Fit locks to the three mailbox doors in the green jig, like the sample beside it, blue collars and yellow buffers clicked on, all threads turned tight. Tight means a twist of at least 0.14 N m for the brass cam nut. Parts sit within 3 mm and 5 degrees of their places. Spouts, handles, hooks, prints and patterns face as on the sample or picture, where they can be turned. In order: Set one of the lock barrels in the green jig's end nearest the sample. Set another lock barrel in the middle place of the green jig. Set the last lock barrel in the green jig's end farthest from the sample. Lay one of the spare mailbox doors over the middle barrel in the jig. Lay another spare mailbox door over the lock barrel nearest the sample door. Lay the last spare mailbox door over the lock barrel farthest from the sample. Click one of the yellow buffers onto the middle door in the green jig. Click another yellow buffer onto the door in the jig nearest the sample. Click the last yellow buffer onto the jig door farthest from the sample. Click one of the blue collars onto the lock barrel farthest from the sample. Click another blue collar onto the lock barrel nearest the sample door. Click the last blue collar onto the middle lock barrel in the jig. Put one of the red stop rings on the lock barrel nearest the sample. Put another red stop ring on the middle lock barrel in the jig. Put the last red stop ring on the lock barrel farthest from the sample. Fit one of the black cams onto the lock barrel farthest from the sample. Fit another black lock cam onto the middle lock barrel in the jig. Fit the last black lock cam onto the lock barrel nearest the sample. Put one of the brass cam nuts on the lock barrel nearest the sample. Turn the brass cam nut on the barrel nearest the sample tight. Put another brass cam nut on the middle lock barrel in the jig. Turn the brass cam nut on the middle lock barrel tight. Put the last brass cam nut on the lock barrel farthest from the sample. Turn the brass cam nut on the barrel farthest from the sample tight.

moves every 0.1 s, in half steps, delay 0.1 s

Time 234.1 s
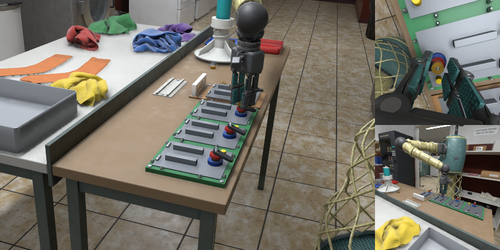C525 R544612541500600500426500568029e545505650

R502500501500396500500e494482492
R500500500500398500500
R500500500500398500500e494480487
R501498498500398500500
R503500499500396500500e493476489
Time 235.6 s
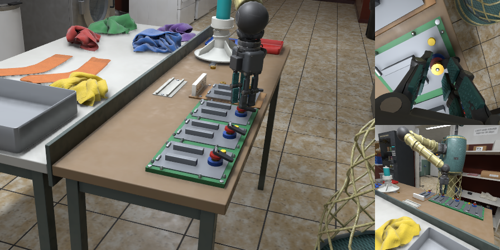C525 R544611541500600500560500420029e540486639

R501498498500432500500e497486491
R500500500500462500500
R500500500500488500500
hold
hold
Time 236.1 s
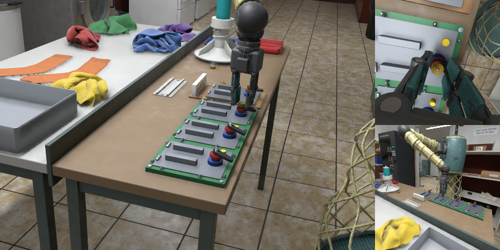C525 R544611541500600500591500459029e539483637

R503500499500500500471
hold
hold
hold
R500500500501506498500
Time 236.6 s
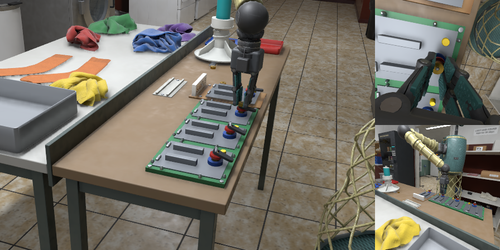C525 R544611541500600500591500459017e539483637

R500500500501528498500
R502500501500554500500e503512509
R502500501500578500500e505520516
R500500500500596500500e506528519
R500500500502602501500
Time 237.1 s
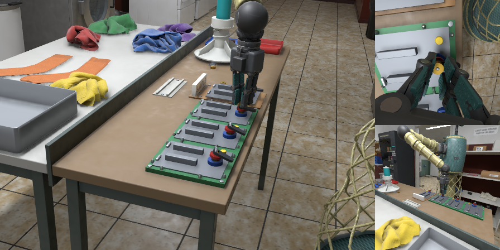C525 R544611541500600500570500428017e540485639

R500500500502604501500e504524512
R500500500502602501500e506528515
R500500500500602500500e507524517
R500500500500602500500e506524513
R500500500502604501500e506524515
